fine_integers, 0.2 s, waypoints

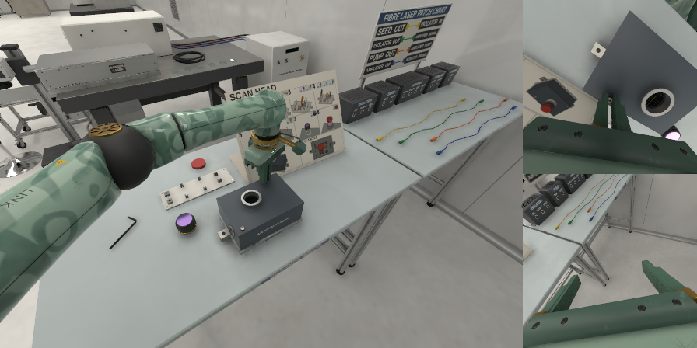R 431 -566 187, 72 -26 -65, -34 -94 0, 110. L 580 25 100, 1 0 -100, -83 56 -1, 8. Base. Camera 144 5 531, 72 5 -69, 7 -100 0
43118,-56646,18735,26832,-4660,12405,10966,57997,2477,9989,-14600,27658,-34,771,0,0,0

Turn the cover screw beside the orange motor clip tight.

43104,-56629,18746,26832,-4659,12406,10966,58030,2462,10038,-8523,30066,50,0,2,2,-1
